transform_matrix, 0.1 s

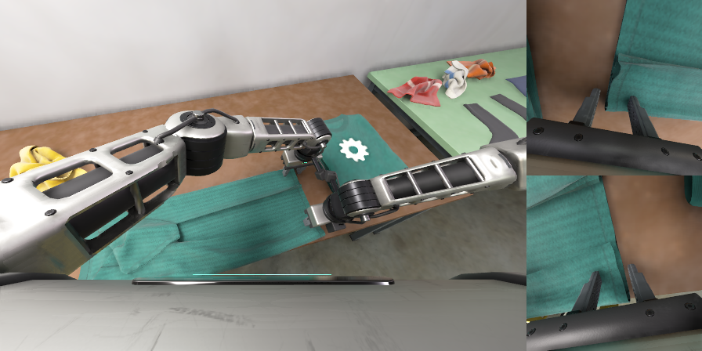R 273 -154 823, 11 13 -98, 26 -96 -10, 43. L 452 -104 816, 11 13 -99, -26 96 10, 44. Base. Head 0 58. Camera 108 0 1338, 53 0 -85, 0 -100 0
right matrix: 0.958 0.263 0.111 0.273 0.248 -0.959 0.134 -0.154 0.142 -0.101 -0.985 0.823; gripper: 0.043
left matrix: -0.958 -0.264 0.109 0.452 -0.249 0.959 0.133 -0.104 -0.139 0.100 -0.985 0.816; gripper: 0.044
base: 0.000 0.000 0.000
head: -0.001 1.011

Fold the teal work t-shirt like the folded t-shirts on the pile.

right matrix: 0.959 0.263 0.107 0.273 0.247 -0.959 0.143 -0.153 0.140 -0.111 -0.984 0.821; gripper: 0.040
left matrix: -0.959 -0.263 0.109 0.452 -0.247 0.958 0.145 -0.101 -0.142 0.112 -0.983 0.813; gripper: 0.041
head: -0.002 1.010
